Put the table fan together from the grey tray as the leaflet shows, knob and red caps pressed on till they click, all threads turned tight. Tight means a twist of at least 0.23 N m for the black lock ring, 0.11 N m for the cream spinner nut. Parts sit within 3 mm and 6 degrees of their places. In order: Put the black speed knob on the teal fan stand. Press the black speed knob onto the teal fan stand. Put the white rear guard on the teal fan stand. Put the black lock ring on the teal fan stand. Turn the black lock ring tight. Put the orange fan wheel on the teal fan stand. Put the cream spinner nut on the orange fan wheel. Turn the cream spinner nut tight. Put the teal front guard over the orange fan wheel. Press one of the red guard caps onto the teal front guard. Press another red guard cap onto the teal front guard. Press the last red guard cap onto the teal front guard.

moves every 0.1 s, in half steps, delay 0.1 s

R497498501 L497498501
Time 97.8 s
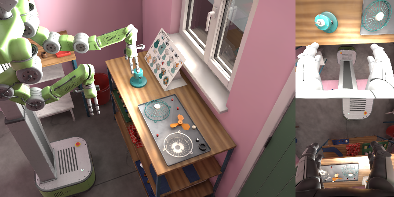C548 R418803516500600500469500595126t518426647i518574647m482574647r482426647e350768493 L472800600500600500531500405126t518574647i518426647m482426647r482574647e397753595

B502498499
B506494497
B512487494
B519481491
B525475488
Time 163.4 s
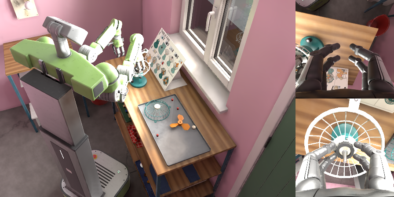C548 R480837634500600500576500435045t518470647i518531647m482531646r482469647e463782558 L443831667500600500449500586023t518519646i518480647m482480646r482519646e401779602

R499498497502384501500
R499498497500398500500t500504500i500496500m500497500r500504500e502490504 Le502496504
R499496497500442500500t500505500i500495500m500496500r500506500
R499498497500482500500t500505500i500495500m500496500
Rt500505500i500495500m500496500r500506500
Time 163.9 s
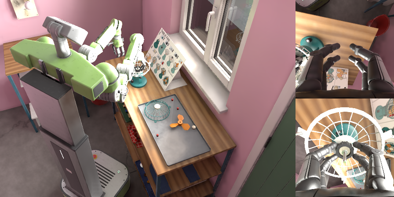C548 R480837634500600500600500500037t518474647i518527646m482528646r482474647e463780558 L443831667500600500449500586023t518519646i518480647m482480646r482519646e401779602

Rt500505500i500495500m500496500r500506500
Rt500505500i500495500m500496501r500506500
Rt500501500i500495500m500496500r500500499
Ri500501500m500499500
Rt500506498i500493498m500494498r500509497
Rt500512496i500486495m500487496r500518495
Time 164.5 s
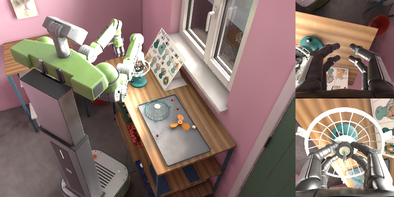C548 R480837634500600500600500500029t518478647i518523646m482523646r482477646e463780558 L443831667500600500449500586023t518519646i518480647m482480646r482519646e401779602

Rt500516494i500479492m500481493r500524492
R501498496
R501498496500514500500m500481493
R501498496500560500500
R501498496500600500500
R501498496500614500500
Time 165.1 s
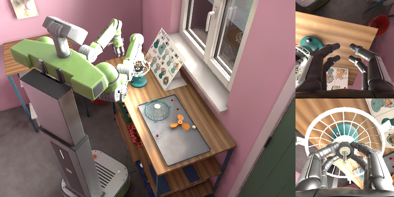C548 R480837634500600500595500470027t519480646i518522646m482523646r482479646e463781558 L443831667500600500449500586023t518519646i518480647m482480646r482519646e401779602

R501498496500618500500
R501498496501618498500
R501498496501616498500
R499498494500616500500
R498496496500618500500
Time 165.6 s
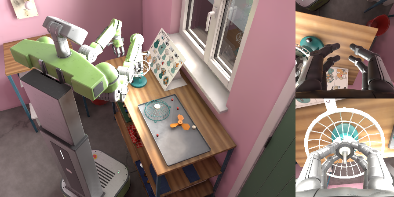C548 R480837634500600500504500400026t519480646i518522646m482523646r482478646e463787559 L443831667500600500449500586023t518519646i518480647m482480646r482519646e401779602

R498496496500618500500
R498496496500618500500
R499496497500618500500
R499496497500616500500
R499496497500618500500
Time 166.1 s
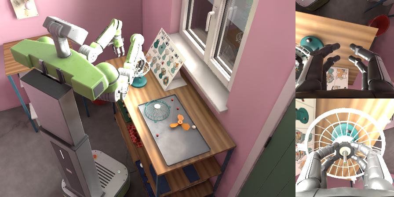C548 R480838634500600500412500453026t519480646i518522646m482523646r482479646e463790559 L443831667500600500449500586023t518519646i518480647m482480646r482519646e401779602

R498496499500618500500
R498496499500618500500
R498496499500616500500
R498496499500618500500
R498496499500618500500
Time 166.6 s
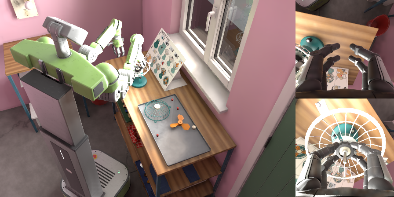C548 R480838634500600500413500550027t519480646i518522646m482523646r482479646e463792560 L443831667500600500449500586023t518519646i518480647m482480646r482519646e401779602

R501496498500616500500
R501496498500616500500
R501496498500618500500
R501496498501604498500 L499498497
R501496498501558498500
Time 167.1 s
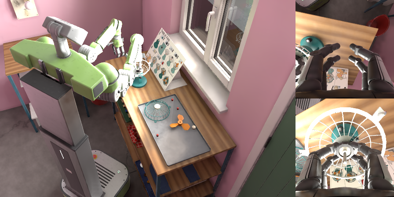C548 R480838634500600500506500600026t519480646i518522646m482523646r482479646e463793560 L443831667500600500448500586023t518519646i518480647m482480646r482519646e401779602

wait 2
Rt500512496i500482494m500483494r500519494
Rt500506499i500492498m500492498r500509498
Rt500499500i500501500m500501500r500500501
Rr500499500
Rt500499499i500502500m500502500r500499499
Rt500499499i500502500m500502500r500499499
Rt500497500i500504500m500504500r500497500
Rt500493500i500506500m500506500r500493500
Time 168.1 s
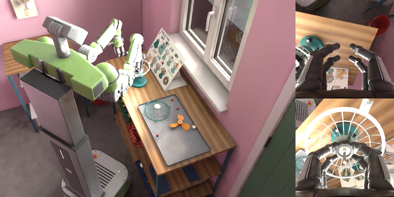C548 R480838634500600500522500598032t519476646i518524646m482525646r482475647e463793560 L443831667500600500449500586023t518519646i518480647m482480646r482519646e401779602

Rt500492500m500504500r500494500
Rt500495500m500503500
Rt500499500r500499499
hold
hold
R499498497500450500500
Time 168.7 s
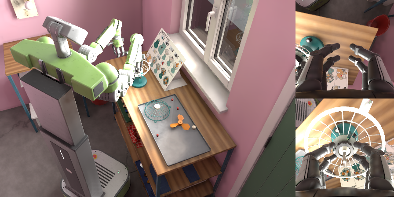C548 R480837634500600500522500598045t519469646i518530646m482530646r482470646e463793560 L443831667500600500449500586023t518519646i518480647m482480646r482519646e401779602

R499498497500400500500
R499498494500386500500
R499498494500384500500
R501498496500382500500
R499498497500382500500
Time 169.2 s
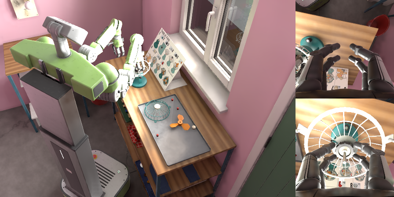C548 R480838634500600500435500576045t519469646i518530646m482530646r482469646e463793560 L443831667500600500449500586023t518519646i518480647m482480646r482519646e401779602

R499498497500384500500
R499498497500382500500
R501498496500382500500
R501498496500382500500
R499498497500382500500
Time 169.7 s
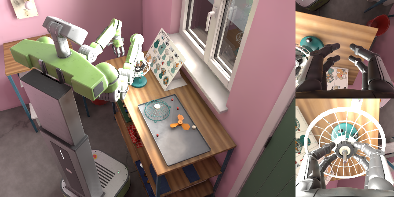C548 R480838634500600500403500474045t519469646i518530646m482530646r482469646e463791560 L443831667500600500449500586023t518519646i518480647m482480646r482519646e401779602

R499496497500382500500
R498498496500384500500
R499498494500384500500
R501498496500384500500
R499498497502384501500
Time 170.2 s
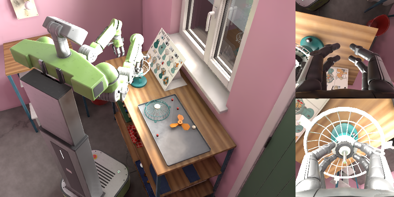C548 R480838634500600499481499402045t519469646i518530646m482530646r482469646e463787559 L443831667500600500449500586023t518519646i518480647m482480646r482519646e401779602

R499498497502382501500
R501498496501382498500
R501498496500382500500
R499498497500384500500
R499498497502384501500
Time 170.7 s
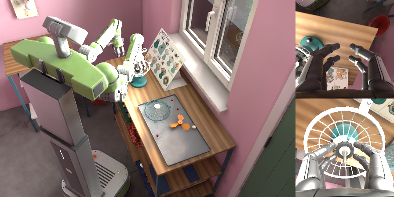C548 R480837634500600500586500450045t519469646i518530646m482530646r482469646e463783559 L443831667500600500449500586023t518519646i518480647m482480646r482519646e401779602

R498498496502392501500t500502500i500497500m500498500r500502500
R501498496500432500500t500504500i500495500m500496500r500504500
R501498496500476500500t500504500
Rt500504500i500495500m500496500r500504500
Rt500504500i500495500m500496500r500504500
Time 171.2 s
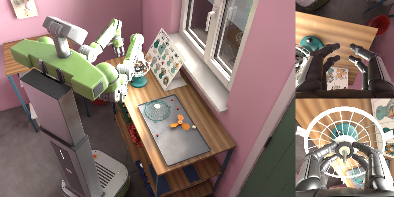C548 R480838634500600500600500500037t519473646i518526646m482527646r482473646e463781558 L443831667500600500449500586023t518519646i518480647m482480646r482519646e401779602

R499498497t500504500m500496500
Rt500504500i500495500m500496500r500504500
Rt500504500i500501500m500496500
Rt500502500i500496499
Rt500507498i500488496m500489497r500510497
Rt500511496i500481493m500483494r500516495
Rt500509497i500485495m500487495r500513496
R499498497500508500500i500487496m500488496
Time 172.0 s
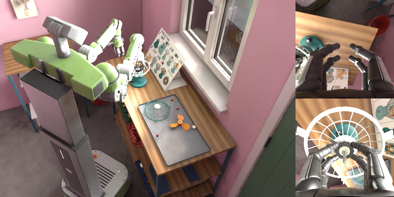C548 R480838634500600500600500500026t519479646i518521646m482521646r482478646e463781558 L443831667500600500449500586023t518519646i518480647m482480646r482519646e401779602

R499498497500550500500
R499498497500594500500
R499498497500614500500i500486496m500487496r500513496
R499498497500618500500t499510496i500484494m500485495r500515495
R499498497500618500500t499511496i500483494m500483494r500517494
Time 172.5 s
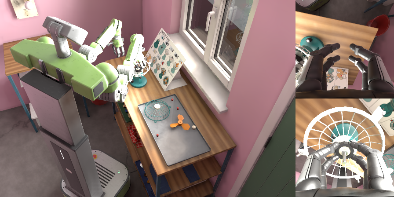C548 R480838634500600500576500435026t519479646i518521646m482521646r482478646e463784559 L443831667500600500449500586023t518519646i518480647m482480646r482519646e401779602

R499498497500618500500t499512496i500482493m500482494r500518494
R499498497500618500500r500517494
R499498497500616500500
R499498497498616499500
R498498499498618499500
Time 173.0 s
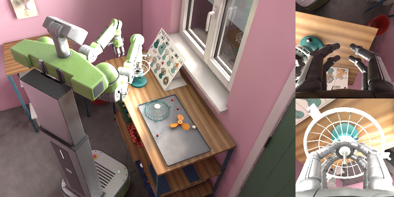C548 R480838634500600500475500403025t519479646i518521646m482521646r482478646e463788559 L443831667500600500449500586023t518519646i518480647m482480646r482519646e401779602

R499496497500618500500
R499496497500616500500
R499498497500616500500
R499498497500618500500
R499496497500618500500
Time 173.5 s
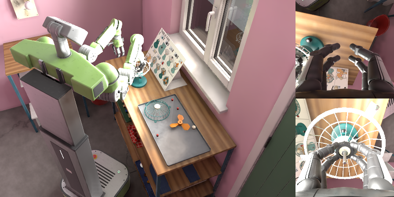C548 R480838634500600500402500481025t519479646i518521646m482521646r482478645e463791560 L443831667500600500449500586023t518519646i518480647m482480646r482519646e401779602

R499496497500618500500
R501498498500618500500
R501496498500616500500
R499496497500618500500
R499496497500618500500
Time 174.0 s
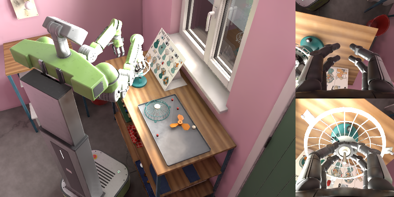C548 R480838634500600500440500580026t519479646i518521646m482521646r482478646e463793560 L443831667500600500449500586023t518519646i518480647m482480646r482519646e401779602

R499496497500618500500
R499496497500610500500t500509497i500486496m500487496r500513496
R499496497500568500500t500503499i500495499m500495499r500505499
R501496496500524500500t500499500i500501500m500501500r500499500
Rt500499500i500501500m500501500
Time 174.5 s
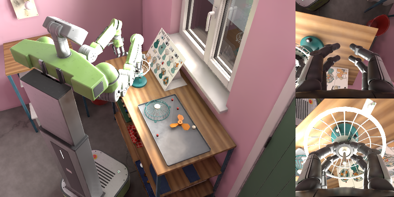C548 R480838634500600500521500598027t519478646i518521646m482522646r482477646e463793560 L443831667500600500449500586023t518519646i518480647m482480646r482519646e401779602

Rt500498500i500502500m500502500r500499500
Rt500498500i500502500m500502500r500498500
Rt500494500i500506500m500506500r500494500
Rt499493500i500508500m500507500r500492500
Rm500505500r500494500
Ri500503500r500498500
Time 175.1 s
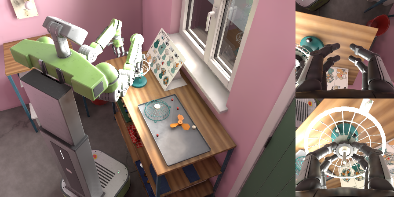C548 R480838634500600500522500598042t519471647i518529647m482529647r482470646e463793560 L443831667500600500449500586023t518519646i518480647m482480646r482519646e401779602

Rm500501500
hold
hold
R499498497502450501500
R499498497502400501500
R501498496501384498500
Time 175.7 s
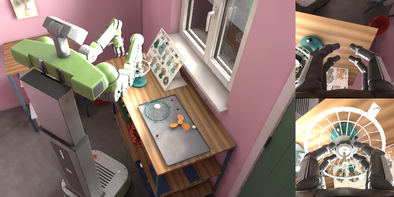C548 R480838634499600500496500600046t518469646i518530647m482530647r482469646e463793560 L443831667500600500449500586023t518519646i518480647m482480646r482519646e401779602

R499498497501384498500
R498498496500384500500
R498498496500382500500
R501498496500382500500
R501498496500382500500
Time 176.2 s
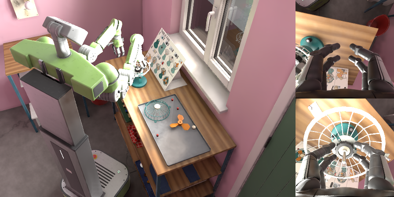C548 R480838634500600500404500530046t518469646i518530647m482530647r482469646e463792560 L443831667500600500449500586023t518519646i518480647m482480646r482519646e401779602

R499498497500382500500
R499498497500382500500
R501498496500384500500
R501498496501384498500
R499498497501382498500
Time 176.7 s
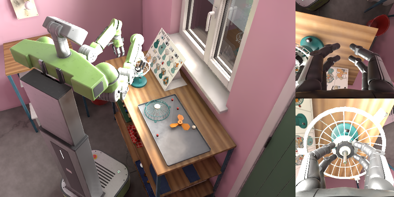C548 R480838634500600500432500427046t518469646i518530647m482530647r482469646e463789559 L443831667500600500449500586023t518519646i518480647m482480646r482519646e401779602

R498498496500384500500
R498498496500384500500
R501498496500382500500
R501498496500382500500
R501498496502384501500
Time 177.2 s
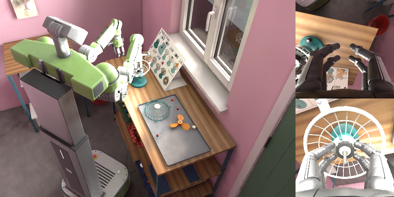C548 R480838634500600500536500407046t518469646i518530647m482530647r482469646e463786559 L443831667500600500449500586023t518519646i518480647m482480646r482519646e401779602

R499498497502382501500
R499498497500384500500
R499498497500382500500
R499498497500390500500t500503500i500497500m500497500r500502500
R501498496500432500500t500505500i500495500m500495500r500504500
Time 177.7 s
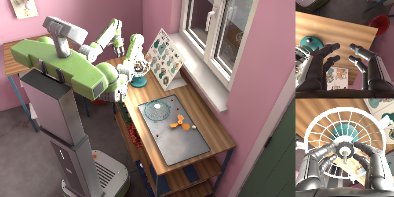C548 R480838634500600500598500480045t518469646i518530647m482530647r482469646e463782558 L443831667500600500449500586023t518519646i518480647m482480646r482519646e401779602

Ri500495500r500504500
Rt500505500i500495500m500495500r500504500
Rt500505500i500495500m500495500r500504500
Rt500505500i500495500m500495500r500504500
Rt501500500i500495500m500501500r500504500
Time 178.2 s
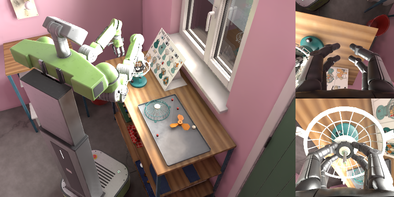C548 R480838634500600500600500500032t518476647i518524647m482524647r482475646e463781558 L443831667500600500449500586023t518519646i518480647m482480646r482519646e401779602

Rt500499500i500500499m500501500r500504501
Rt500502499i500498499m500498499r500501500
Rt500508498i500491497m500490497r500507498
Rt500512497i500483495m500482495r500514495
Ri500484495m500484495
R499498497501508498500
R499498497501548498500i500486496m500486496
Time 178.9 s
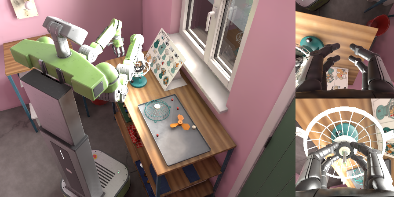C548 R480838634500600500600500499027t519478646i518521646m482522646r482478646e463781558 L443831667500600500449500586023t518519646i518480647m482480646r482519646e401779602

R499498497500594500500
R499498497500614500500t500510496i500485495m500485495r500514495
R499498497500616500500t500512496i500483494m500483494r500515495
R499498497500618500500t500513495i500481493m500481493r500517494
R499498497500618500500i500480493m500479493r500518494
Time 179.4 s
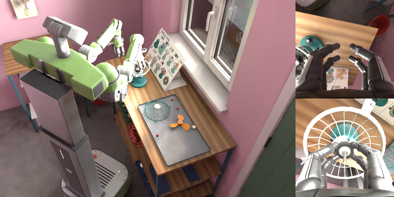C548 R480838634500600500560500420027t519479646i518521646m482522646r482478646e463785559 L443831667500600500449500586023t518519646i518480647m482480646r482519646e401779602

R499498497500616500500
R499498497500618500500
R498498499501618498500
R498498499501616498500
R498498499500616500500
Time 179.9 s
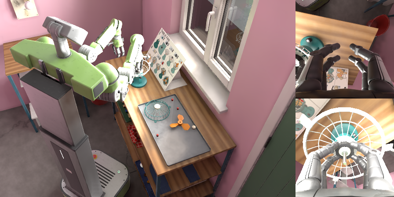C548 R480838634500600500454500411026t519479646i518521646m482522646r482478646e463789559 L443831667500600500449500586023t518519646i518480647m482480646r482519646e401779602

R498500499500618500500
R498500499500618500500
R501500498500616500500
R501500498500618500500
R501500498500618500500
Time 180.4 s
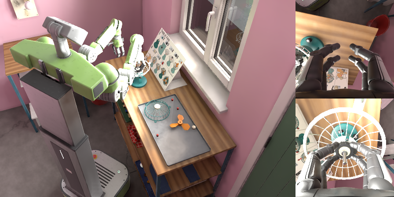C548 R480838634500600500400500492026t519479646i518520646m482522646r482478646e463791560 L443830667500600500449500586023t518519646i518480647m482480646r482519646e401779602

R501500498500616500500
R501500498500616500500
R501500498500618500500
R501500498500616500500
R499500497500612500500
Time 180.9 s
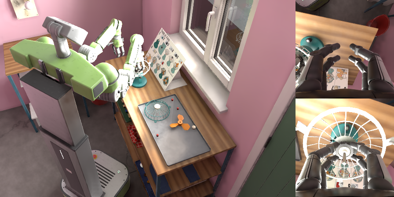C548 R480838634500600500459500591025t520479646i518520646m482521646r482478646e463793560 L443831667500600500449500586023t518519646i518480647m482480646r482519646e401779602

R501500496500604500500
R501500496500568500500
R501500496500530500500t499513496i501482493m501481493r501517494
hold
hold
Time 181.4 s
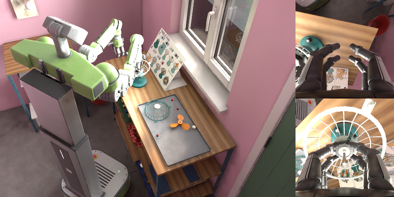C548 R480838634500600500520500598024t519479646i518519646m482521646r482478646e463793560 L443831667500600500449500586023t518519646i518480647m482480646r482519646e401779602

hold
Ri501483493m501482493r501517494
Ri501483493m501482493r501517494
Ri501483493m501482493r501517494
Ri501483493m501482493r501517494
Ri501483493m501482493r501517494
R501500496500506500500i501483493m501482493r501517494
R501500496500518500500t499513495i501483493m501482493r502517494
R501500496500530500500i502483493m502482493r502517494
R501500496500524500500i502483493m502482493r502517494
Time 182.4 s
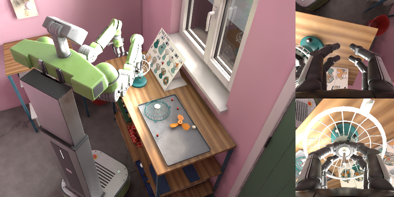C548 R480838634500600500527500596024t519479646i518519646m482521646r482478646e463793560 L443831667500600500449500586023t518519646i518480647m482480646r482519646e401779602

R501500496500514500500i502483493m502481493r502517494
Ri502483493m502481493r502517494
Ri502483493m502481493r502517494
Ri502483493m502481493r502517494
Ri502483493m502481493r502516494
Ri502483493m502481493r502516494
Ri502483493m502481493r502516494
Rt499510497i501487495m501486495r501513496
Rt500503499i500495499m500495499r500504499
Rt500499500i500501500m500501500r500499500
Rt500499500i500501500m500501500
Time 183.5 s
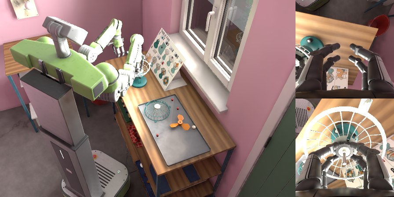C548 R480838634500600500533500594025t519478646i518519646m482521646r482478646e463793560 L443831667500600500449500586023t518519646i518480647m482480646r482519646e401779602

Rt500498500i500502500m500501500r500498500
Rt500498500i500502500m500502500r500498500
Rt500494500i500507500m500506500r500495500
Rt500492500i500509500m500508500r500493500
Rt500495500i500509500m500506500
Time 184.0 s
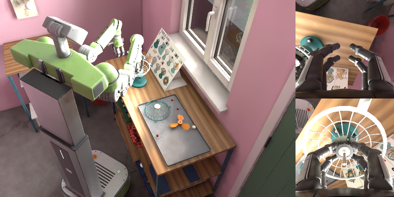C548 R480839634500600500535500594036t519473646i518525646m482526646r482473646e463794560 L443831667500600500449500586023t518519646i518480647m482480646r482519646e401779602

Ri500504500m500503500r500497500
hold
hold
R498478496
R498454496503500499500
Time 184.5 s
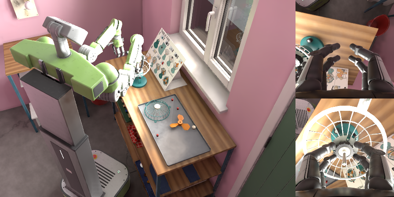C548 R480837634500600500535500594046t519469646i518531646m482531646r482469646e463793561 L443831667500600500449500586023t518519646i518480647m482480646r482519646e401779602

R501430496
R504418491500498500500t499502500i500498500m500498500r500502500
R517430475499494502500t499504499i500494499m500494499r500505499
R528452459499490502500t500513497i500481495m500480495r500519495
R535464449498488499500t500501500i500498500m500498500r500502500
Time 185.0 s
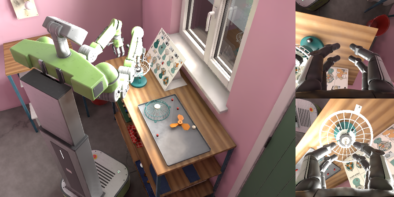C548 R483820630500600501531499595035t518474645i518525645m482524645r482475645e465786559 L443831667500600500449500586023t518519646i518480647m482480646r482519646e401779602

R548466433498484499500i500504501m500504501r500497501
R563470415497478501500t500494502i500509503r500491503
R570492405497474501500m500505501
R571520403497474501500
R571540403497474501500
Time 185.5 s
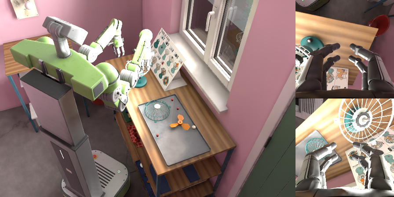C548 R500817608500600501511499599040t518472647i518528647m482528646r482472647e470783541 L443830667500600500449500586023t518519646i518480647m482480646r482519646e401779602

R573548404497474501500
R573550404497474501500
R573550404498474499500
R570550405498474499500
R570550405498474499500
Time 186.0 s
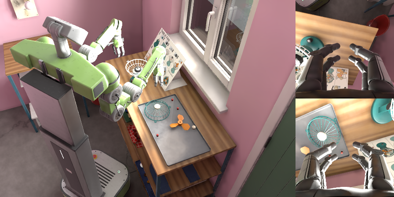C548 R519830582500600501486499599040t518472647i518528647m482528646r482472647e474793524 L443831667500600500449500586023t518519646i518480647m482480646r482519646e401779602

R571548406498474499500
R570548405498474499500
R569548406498474499500
R569548406498474499500
R568546408498476499500
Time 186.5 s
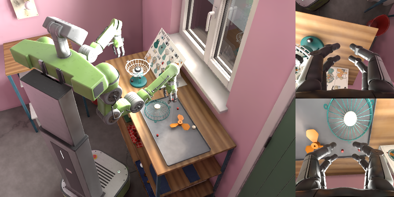C548 R539844557499600501462499592040t518472647i518528647m482528646r482472647e478800512 L443831667500600500449500586023t518519646i518480647m482480646r482519646e401779602

R568546408499476497500
R562542416499476497500
R553534430499480497500
R539524447499486497500
R525516464500490500500
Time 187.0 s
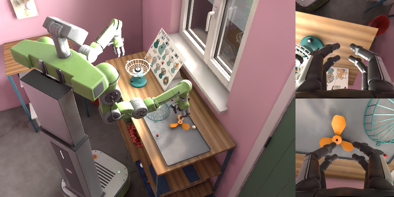C548 R554854537499600501445499584040t518472647i518528647m482528646r482472647e483803507 L443830667500600500449500586023t518519646i518480647m482480646r482519646e401779602

R512508482
R503502492499498497500
hold
hold
hold
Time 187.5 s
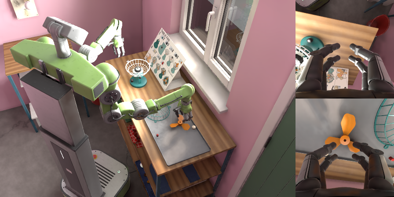C548 R557856533500600501442499581040t518472647i518528647m482528646r482472647e485804505 L443830667500600500449500586023t518519646i518480647m482480646r482519646e402779602

hold
hold
hold
R496498502
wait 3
R497508501
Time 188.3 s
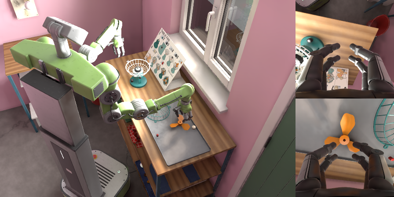C548 R557856534500600501442500582040t518472647i518528647m482528646r482472647e485804505 L443831667500600500449500586023t518519646i518480647m482480646r482519646e402779602

R494520501
R494530501
R497534501
R498528499
R498518499
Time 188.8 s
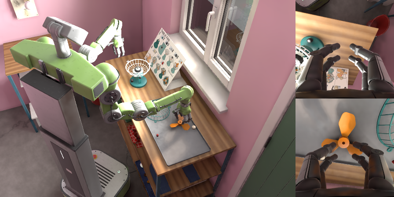C548 R556863534500600500442499582040t518472647i518528647m482528646r482472647e485807505 L443831667500600500449500586023t518519646i518480647m482480646r482519646e402779602

R497508498
hold
hold
Rt500503500i500497500m500498500r500503500
Rt500505500i500495500m500496500r500505500
